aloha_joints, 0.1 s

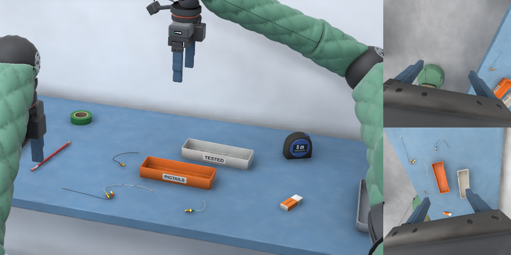R joints 147 80 -118 104 106 -114 27, 588 -614 273, 0 0 -100, -3 -100 0, 86. L joints 94 7 -65 82 90 -115 75, 766 -153 226, 0 0 -100, 0 -100 0, 110. Torso joints 444. Camera 264 739 819, 19 -87 -45, -97 -24 4
[1.635, 0.130, -1.135, 1.434, 1.569, -2.015, 1.317, 1.00, 2.559, 1.388, -2.063, 1.813, 1.851, -1.994, 0.476, 0.79, 0.444]

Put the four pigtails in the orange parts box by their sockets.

[1.635, 0.129, -1.135, 1.433, 1.569, -2.014, 1.317, 1.00, 2.497, 1.351, -2.074, 1.828, 1.854, -1.911, 0.606, 0.53, 0.444]
